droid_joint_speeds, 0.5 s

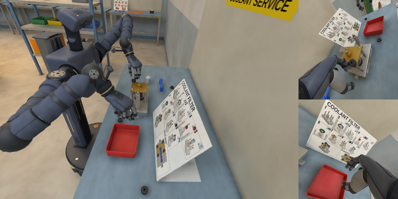R joints 86 82 -54 128 82 -91 47, 427 -336 1044, 0 0 -100, 100 -6 0, 40, tips 15 19 124, 24 75 125, 6 74 125, -10 40 66, -21 39 60. L joints 141 46 -117 139 90 -50 58, 369 79 1005, 0 0 -100, -78 62 0, 38, tips 15 -20 124, 23 -73 125, 6 -73 125, -10 -40 66, -21 -39 59. Torso joints 591. Base. Camera 571 -768 1497, -7 78 -62, 99 14 6

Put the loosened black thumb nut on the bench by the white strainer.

[0.00, -0.02, 0.00, -0.01, -0.01, -0.01, 0.00, 0.58, 0.000, 0.000, 0.000, 0.000, 0.000, 0.000, 0.000, 0.000, 0.000, 0.000, 0.000, 0.000, 0.000, 0.000, 0.000, -0.01, -0.33, 0.16, 0.02, -0.07, 0.00, 0.42, 0.61, 0.000, 0.000, 0.000, 0.001, 0.000, 0.000, 0.000, 0.000, 0.000, 0.000, 0.000, 0.000, 0.000, 0.000, 0.000, 0.000, 0.000, 0.000, 0.000]
